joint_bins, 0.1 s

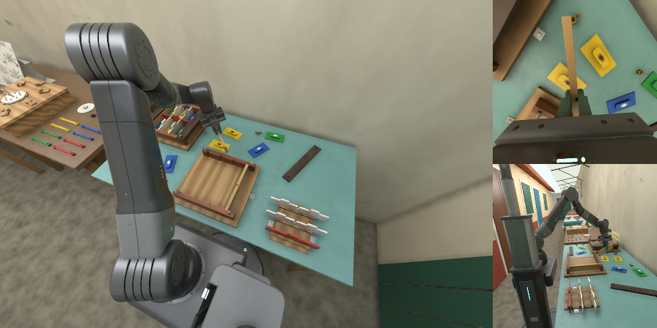R joints 66 51 74 -9 52 -15, 212 -576 106, -9 -10 -99, -71 -69 14, 11. Torso joints 501. Base. Head -68 56. Camera -143 -69 710, 21 -52 -83, -93 -37 0

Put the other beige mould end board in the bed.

125 118 142 134 126 149 0 128 128 128 128 128 128
